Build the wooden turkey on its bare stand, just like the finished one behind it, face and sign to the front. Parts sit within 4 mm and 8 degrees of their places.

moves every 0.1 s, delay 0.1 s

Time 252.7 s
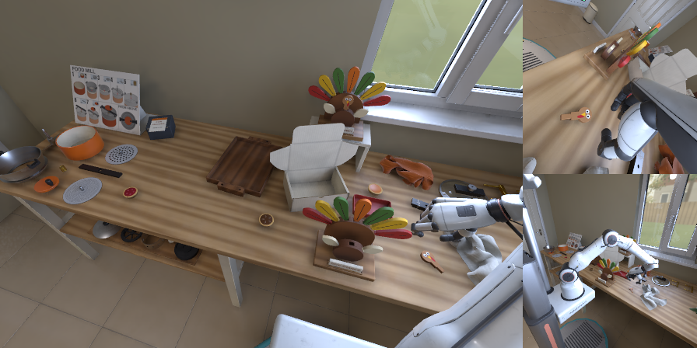C546 R639681351502599511401500515030t523531657i523602658m508562606r486557594l469556585e600566290

R502495498491484499500
R502494498490485499500
R501495498490485499500
R501496497490485499500
R500497495489485499500
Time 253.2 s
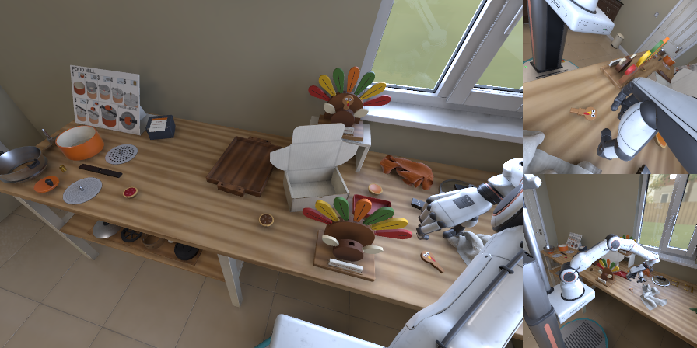C546 R641679349502600494401501486030t523531657i523602658m508562606r486557594l469556585e601575299

R499500495488486499500
R498503495488486499500
R496505496488487499500
R493507497488489499500
R492508498489491499500
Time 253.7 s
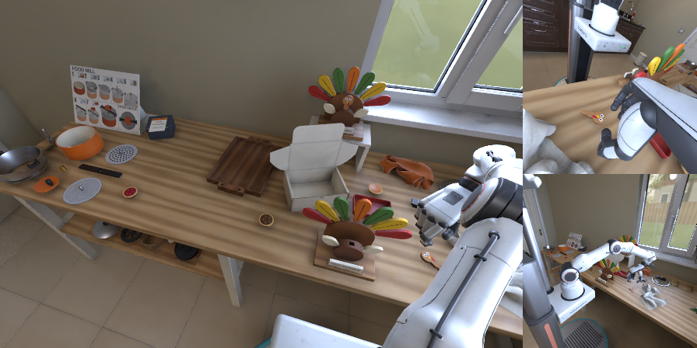C546 R640680346508596474408497461030t523531657i523602658m508562606r486557594l469556585e599586308

R493507499492494499500
R496503499495497500500
R498500498498499500500
R499499499
hold
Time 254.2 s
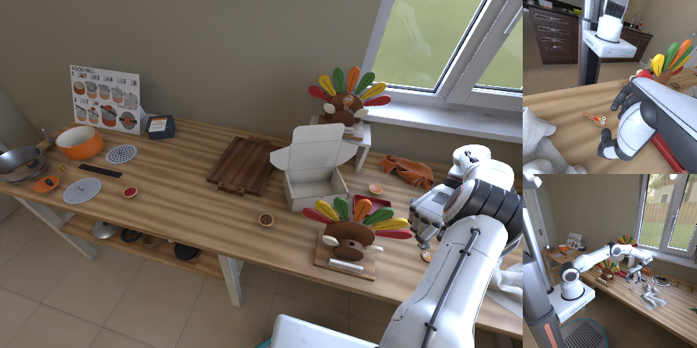C546 R638682345510594466410494456030t523531657i523602658m508562606r486557594l469556585e597590311

R499501498
R497509491500499500500
R495516485
R494518484501499500500
R495516487501499500500
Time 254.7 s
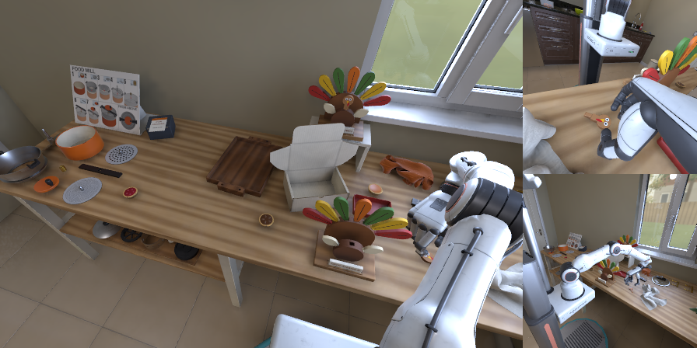C546 R637688340510594467411494455030t523531657i523602658m508562606r486557594l469556585e597587310

R497514493
R499512497
R500509499
R499507499
hold
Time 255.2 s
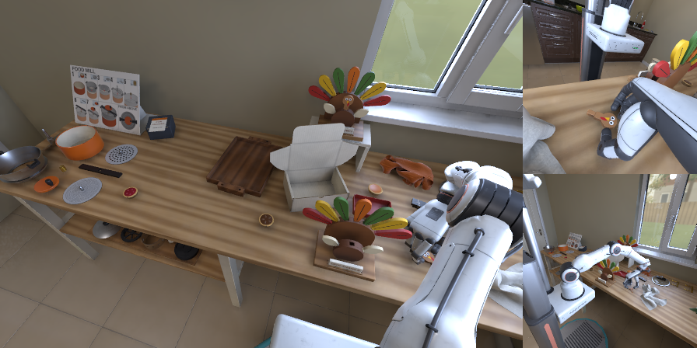C546 R637694339511594467411495455029t524532655i523602658m508562606r486557594l469556585e598589311

hold
Rt498499502
hold
Rt499502500i501497498
R499500499t500504500i501495499
R499496499
R499495499i500495500
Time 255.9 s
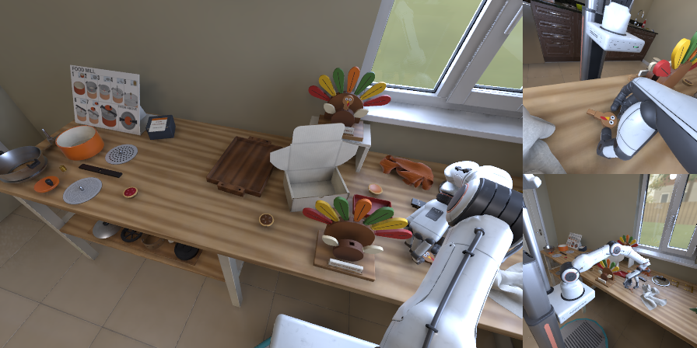C546 R637694339511594467411495455025t524534655i524599657m508562606r486557594l469556585e598588310

Rt500505500i500494500
R499499499
Ri501494500
Rt500502500i501494500
Rt500500498i501497498r500500499l501500499
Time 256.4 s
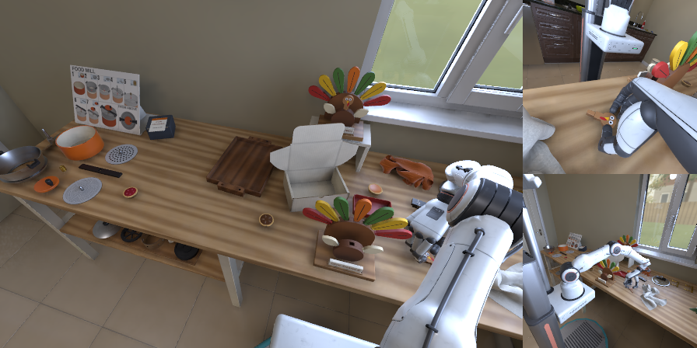C546 R636693339510594467411494455017t524539655i524593657m509562605r486557594l469556585e598588310

Rt500502498i500497498m500500497r500500497l501500497
Rt500505498i500495498m500500496r500500496l501500496
Rt501506499m500500495r500500496l500500496
Ri501494498m500500495r500500496l500500496
R499498499t501507498i501493497m500500496r500500496l501501496
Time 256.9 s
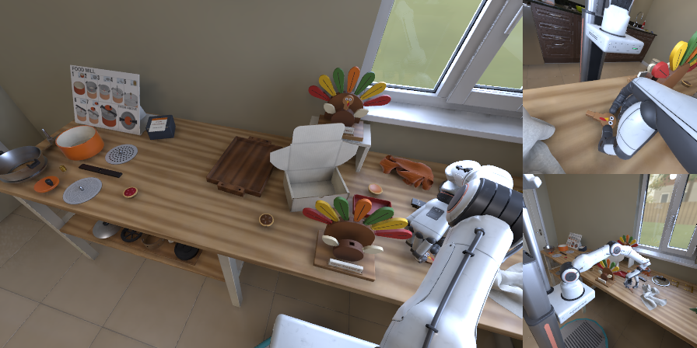C546 R636693339510594467411494455017t524538655i524592657m509562601r486557590l470556581e598588310

R499492499m500500496r500501496
R500484499m500500496r500501496l501501497
R502477497502501501500m500500496r500501496l500501497
R503474492505503503500t501508498i502492497m501500496r500501496l500501497
R501471486509505506500t501509497i502491496m501500496l500501497
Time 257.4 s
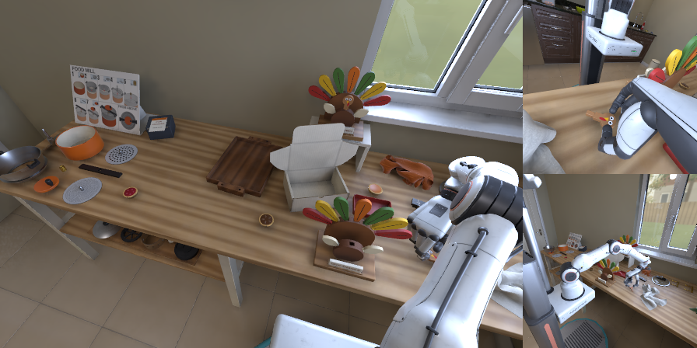C546 R637686338509595469411494455017t524538655i524591657m509562594r486558584l470558575e597581307

R497471482512506509500t501510497i502490496m500501497r499501498l500501498
R492471481513507510500t501511496i501489495m500502498r499502498
R487471482514507511500t501512496i502488495
R483472483514506511500r500502499
R481473484514506511500t501513495i502487494
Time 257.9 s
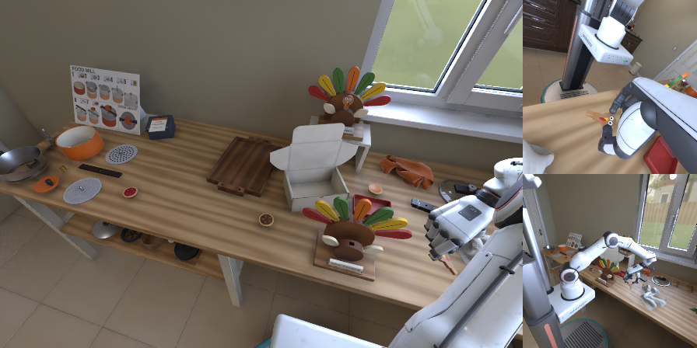C546 R632671331492599492408489463018t524538655i525591657m509564590r486560580l469559573e596563291

R480475484514506511500t501514495i502486494
R480476485515506511500
R480477485515506511500
R479478486515505510500t502515494i503485493m500500499
R479481487515505510500
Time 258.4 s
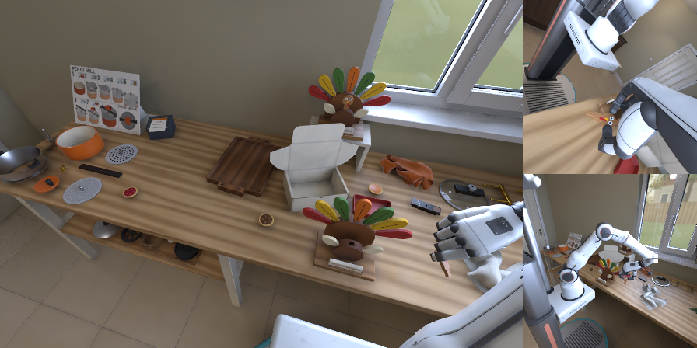C546 R621658324475594521407482469018t524538655i524591657m509564590r486560580l469559573e590550276

R480482487514505509500
R484486490512504507500
R487490493509503505500
R492495496
R497498498501500502500t501513495i502487494r499501499l500501499
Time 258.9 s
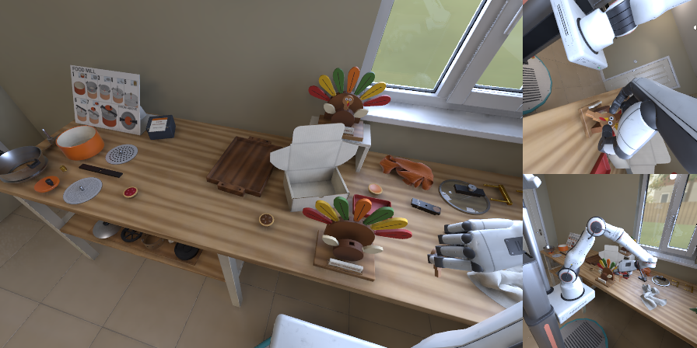C546 R612650321467584543407478472018t524538655i525591657m509564589r486560580l469559573e586545269

Rt501512496i502488495
Rt501508498i501492497m500501499r499501498
Rr500501499
hold
hold
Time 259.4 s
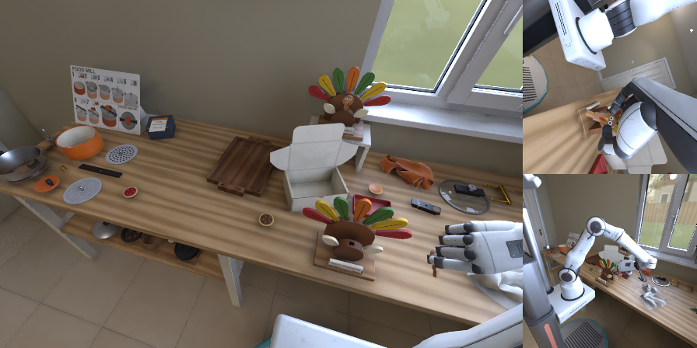C546 R612649320466584543407477471019t524538655i524591657m509565588r486561579l469560572e586545269

R499499499
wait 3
B499503500
B497512500
B495526500
R496499500 B492539500
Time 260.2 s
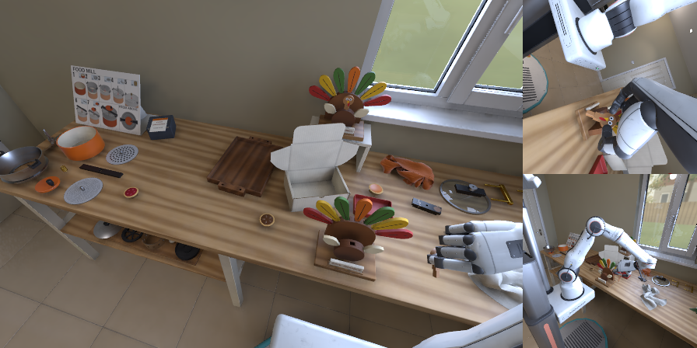C546 R612650320466583543407477471019t524538655i524591657m509565588r486561579l469560572e585545269

Rm500499501 B490549501
B488555501
B488559501
B487560500
B488558500
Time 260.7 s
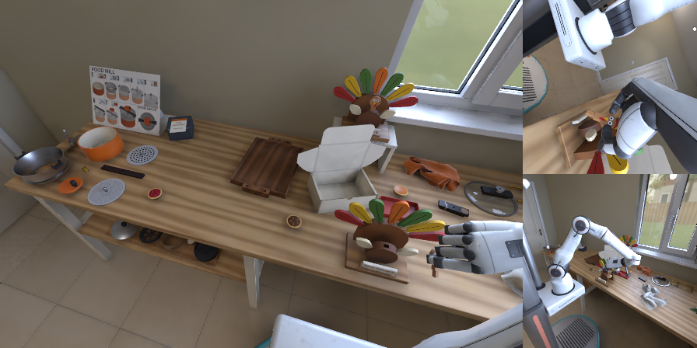C546 R612649320466583543407477471018t524538655i524591657m509564589r486561579l469560572e583545269

B489554500
B491545501
B493534501
B495521500
B498509500
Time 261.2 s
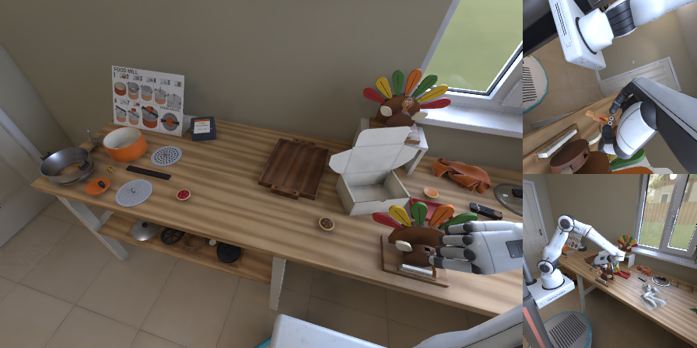C546 R612649320467584543407478471018t524538655i524591657m509564589r486561579l469560572e586545268

hold
hold
hold
hold
R501498501503503499500
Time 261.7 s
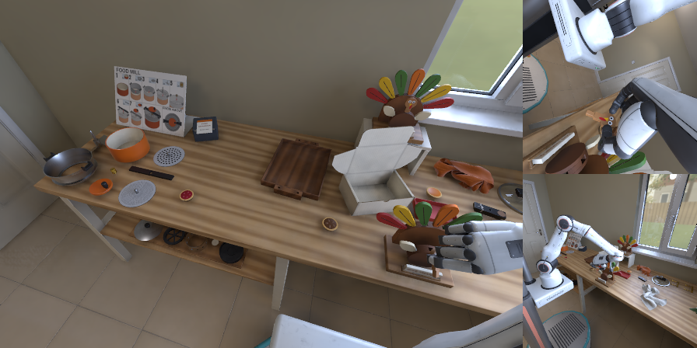C546 R612649320466584543407477471018t524538655i524591657m509564589r486561579l469560572e586545269

R503496503507505499500
R504495504511508499500t500508497
R505494505513510498500
R505494505514511497500
R506495506514511497500t501510497i502490496
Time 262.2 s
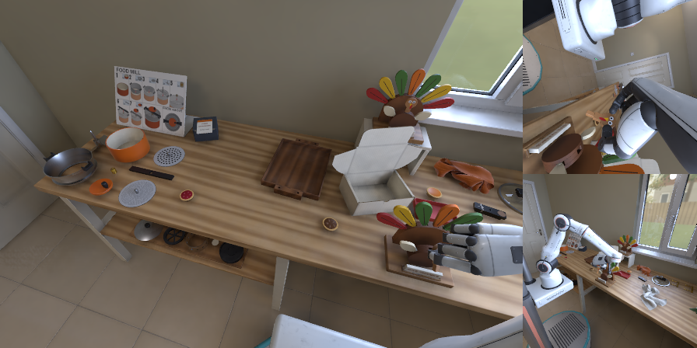C546 R615647324475575561403484481018t524538655i524591657m509564589r486561579l469560572e583542263

R506495507514511497500t501508497i502491496m500500499
R506495507514511497500t501507497i501492496
R505496507514511496500
R505497507514511496500t501508497
R505497507514512496500
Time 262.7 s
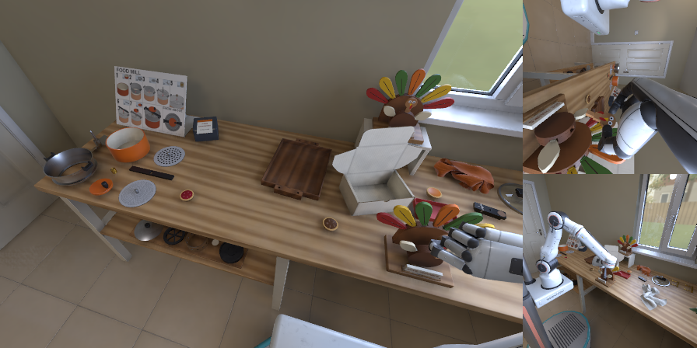C546 R619644329494557582400492498018t524538655i524591657m509564588r486561579l469560572e580540258

R505499507513512496500t501510496i502491496m500500501
R505502506512512496500t501509497i502492497
R505506506511511496500t500508497i501493497
R503511504508508497500t501509497i501491496
R500514502504505498500t501508498i501492497m500500499
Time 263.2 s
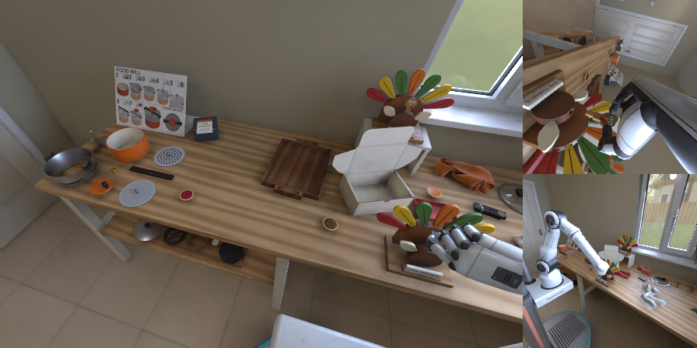C546 R624644333516537592402498518018t524538655i525591657m509564589r486561579l469560572e581540256

R500509500
Rt501509497i502491496
Rt500508497i501492497
R499500500500500500500
hold
